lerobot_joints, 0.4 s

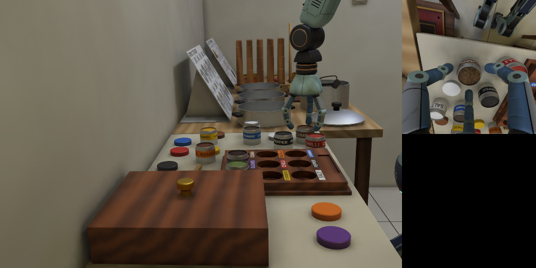R joints 25 9 135 11 27 -110, 275 -141 57, 1 0 -100, 25 97 0, 68, tips 0 -42 147, 36 21 147, -36 21 147. Torso joints 193. Base. Camera 299 1046 367, 23 -93 -27, -97 -23 -6
{"j1.pos": 25.5, "j2.pos": 8.8, "j3.pos": 135.1, "j4.pos": 10.6, "j5.pos": 26.7, "j6.pos": -109.9, "grip.pos": 48, "thumb_x.pos": 0.0, "thumb_y.pos": -42.0, "thumb_z.pos": 146.8, "index_x.pos": 36.3, "index_y.pos": 21.0, "index_z.pos": 146.6, "middle_x.pos": -36.0, "middle_y.pos": 20.7, "middle_z.pos": 146.9, "t1.pos": 193.4, "forward.pos": 0.0, "left.pos": 0.0, "turn_left.pos": 0.0}

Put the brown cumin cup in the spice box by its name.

{"j1.pos": 25.2, "j2.pos": 11.4, "j3.pos": 135.7, "j4.pos": 11.8, "j5.pos": 23.5, "j6.pos": -110.9, "grip.pos": 35, "thumb_x.pos": 0.0, "thumb_y.pos": -31.5, "thumb_z.pos": 146.9, "index_x.pos": 28.8, "index_y.pos": 16.1, "index_z.pos": 146.2, "middle_x.pos": -29.1, "middle_y.pos": 16.6, "middle_z.pos": 146.9, "t1.pos": 193.4, "forward.pos": -0.2, "left.pos": -0.1, "turn_left.pos": 0.0}
